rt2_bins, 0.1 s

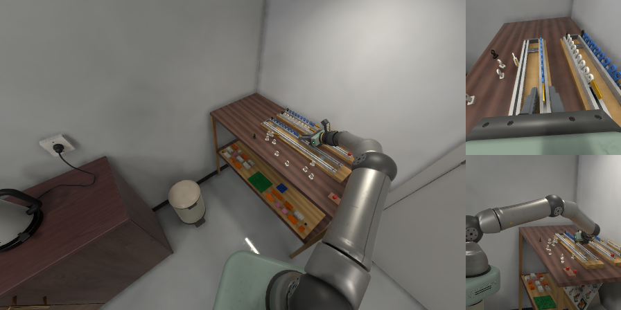R 819 -32 872, 50 67 -55, 80 -59 0, 22. Base. Camera 8 171 1544, 63 18 -75, 27 -96 0

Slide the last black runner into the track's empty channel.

0 128 128 133 128 128 128 203 128 128 128
